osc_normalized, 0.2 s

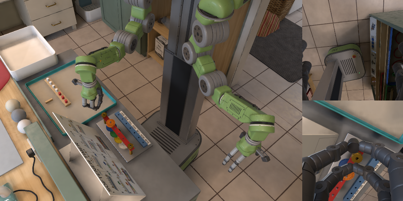R 496 -83 150, 0 -1 -100, -94 -34 1, 11, tips 18 -12 146, 18 15 146, -18 5 145, -18 -5 145. L 246 555 125, 0 0 -100, 96 -29 0, 126, tips 18 74 147, 18 -74 147, -18 -74 147, -18 74 147. Base. Camera 905 618 1135, -48 -42 -77, -68 73 2

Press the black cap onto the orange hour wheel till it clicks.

[-0.059, 0.310, -0.031, 0.000, 0.000, 0.000, 1.00, 0.000, 0.000, 0.000, 0.000, 0.000, 0.000, 0.000, 0.000, 0.000, 0.000, 0.000, 0.000, 0.001, 0.002, -0.001, 0.000, 0.000, 0.000, -1.00, 0.000, 0.000, 0.000, 0.000, 0.000, 0.000, 0.000, 0.000, 0.000, 0.000, 0.000, 0.000, 0.000, 0.000, 0.000]
